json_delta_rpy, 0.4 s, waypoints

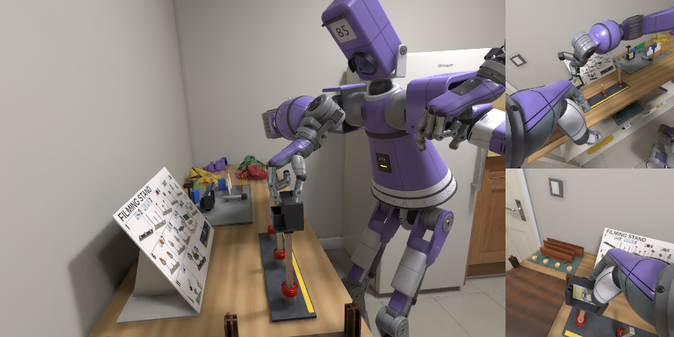R 553 163 1065, 19 36 -91, 90 -43 2, 5, tips 15 34 124, 15 63 125, 7 44 63, -10 42 56. L 259 294 1163, -13 -22 -97, -86 50 0, 29, tips 15 -16 124, 15 -78 125, 7 -43 74, -10 -40 66. Base. Camera 858 626 1283, -43 -87 -25, -89 46 -6

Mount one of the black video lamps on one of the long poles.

{"right": {"position": {"x": 0.2, "y": 0.4, "z": -10.3}, "grip": 0.00, "thumb": {"thumb_x": 1.4, "thumb_y": 14.7, "thumb_z": -5.3}, "index": {"index_x": 2.2, "index_y": -14.1, "index_z": -4.7}, "middle": {"middle_x": -0.1, "middle_y": 0.0, "middle_z": -0.1}, "ring": {"ring_x": 0.0, "ring_y": 0.0, "ring_z": -0.1}}, "left": {"position": {"x": -0.1, "y": 0.0, "z": 0.0}, "thumb": {"thumb_x": -0.6, "thumb_y": 0.5, "thumb_z": 0.0}, "index": {"index_x": 0.0, "index_y": -0.1, "index_z": 0.0}, "middle": {"middle_x": 0.0, "middle_y": 0.1, "middle_z": -0.4}, "ring": {"ring_x": -0.2, "ring_y": 0.2, "ring_z": -0.8}}}
